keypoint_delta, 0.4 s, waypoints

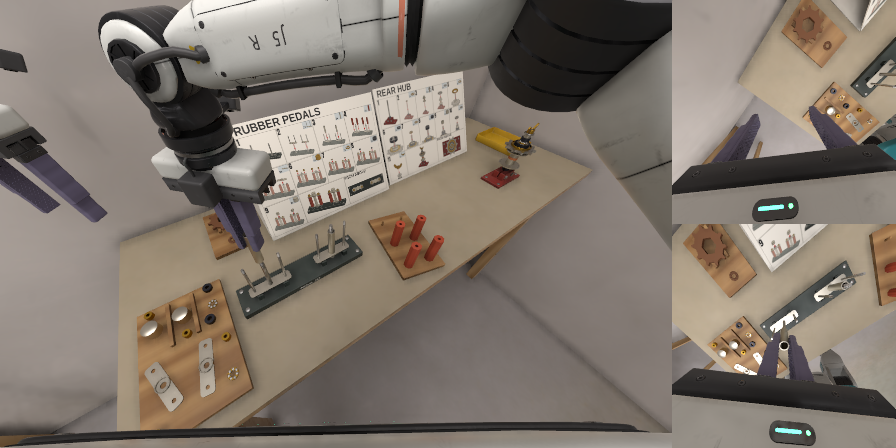R -148 306 235, 0 100 0, 98 0 -22, 16. L -459 270 277, 0 100 0, 98 0 -21, 92. Base. Head -1 48. Camera 498, 0 75 67, 100 0 0

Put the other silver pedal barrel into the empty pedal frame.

R500541500516501497485501504 B500500500
